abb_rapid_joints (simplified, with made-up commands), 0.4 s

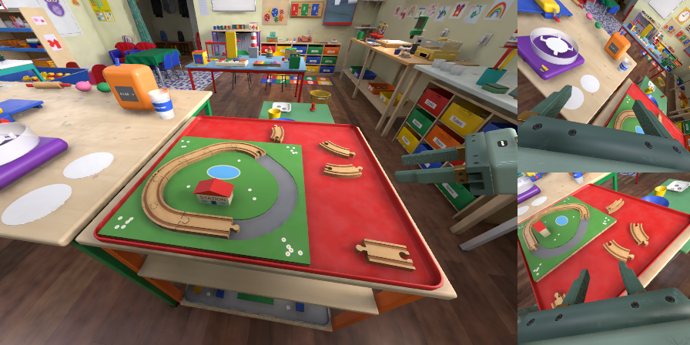R joints 147 79 -108 121 -78 53 -35, 589 -237 852, 44 66 -61, 84 -55 0, 53. L joints 165 -19 62 137 43 124 -128, 398 466 1025, 82 27 -50, 46 -83 32, 110. Torso joints 41. Base. Head 7 43. Camera 309 11 1068, 73 9 -68, 13 -99 0
T_ROB_R: MoveAbsJ [146.5,79.4,-108.5,121.3,-77.8,52.9,-35.5], v10, fine, tool0;
T_ROB_R: g_MoveTo 53.0;
T_ROB_L: MoveAbsJ [165.5,-18.9,62.3,136.8,43.3,124.4,-128.1], v10, fine, tool0;
T_ROB_L: g_MoveTo 110.0;
Set_torso [40.9];
Set_base [0.0,0.0,0.0];
Set_head [7.4,42.8];

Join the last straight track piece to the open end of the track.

T_ROB_R: MoveAbsJ [143.2,84.7,-106.0,126.5,-68.4,62.4,-57.6], v200, fine, tool0;
